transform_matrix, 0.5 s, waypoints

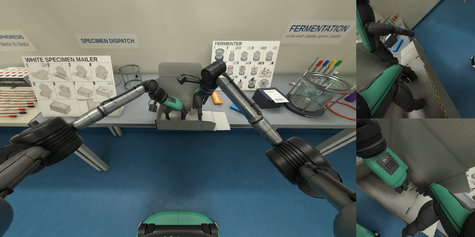R 544 -92 905, -30 0 -95, 95 7 -30, 96, tips 15 -13 123, 21 106 124, 5 107 125, -12 107 122, -28 104 102. L 568 13 837, 7 -1 -100, -7 100 -1, 58, tips 15 -11 124, 21 -84 125, 4 -84 126, -12 -85 122, -27 -84 111. Base. Head 0 40. Camera 136 0 1297, 68 0 -73, 0 -100 0
right matrix: -0.063 0.951 -0.302 0.544 0.998 0.066 0.000 -0.092 0.020 -0.301 -0.953 0.905; gripper: 0.096; thumb: 0.015 -0.013 0.123; index: 0.021 0.106 0.124; middle: 0.005 0.107 0.125; ring: -0.012 0.107 0.122; little: -0.028 0.104 0.102
left matrix: -0.996 -0.066 0.066 0.568 -0.067 0.998 -0.007 0.013 -0.065 -0.011 -0.998 0.837; gripper: 0.058; thumb: 0.015 -0.011 0.124; index: 0.021 -0.084 0.125; middle: 0.004 -0.084 0.126; ring: -0.012 -0.085 0.122; little: -0.027 -0.084 0.111
base: 0.000 0.000 0.000
head: 0.000 0.698

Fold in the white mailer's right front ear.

right matrix: -0.200 0.949 -0.244 0.483 0.971 0.225 0.079 -0.150 0.130 -0.221 -0.967 0.929; thumb: 0.016 -0.013 0.123; little: -0.028 0.105 0.102
left matrix: -0.996 -0.064 0.054 0.568 -0.065 0.998 -0.009 0.014 -0.054 -0.012 -0.998 0.825; index: 0.021 -0.083 0.126; middle: 0.004 -0.085 0.126; little: -0.027 -0.088 0.109
head: 0.002 0.687
